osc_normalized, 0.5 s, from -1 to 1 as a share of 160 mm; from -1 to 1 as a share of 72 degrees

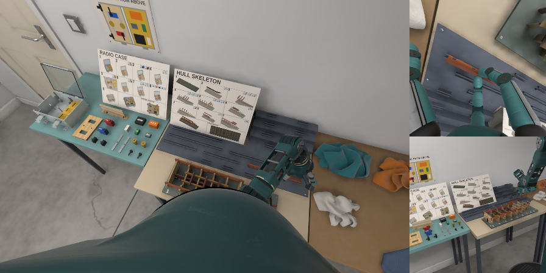R 445 -295 878, 0 0 -100, 17 99 0, 70, tips 0 -110 138, 9 5 154, -9 5 154. Base. Camera 99 11 1665, 52 9 -85, 16 -99 0

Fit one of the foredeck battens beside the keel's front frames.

[-0.371, 0.623, 0.248, 0.000, 0.000, 0.000, 0.25, 0.000, 0.000, 0.000, 0.000, 0.000, 0.000, 0.000, 0.000, 0.000, 0.000, 0.000, 0.000]
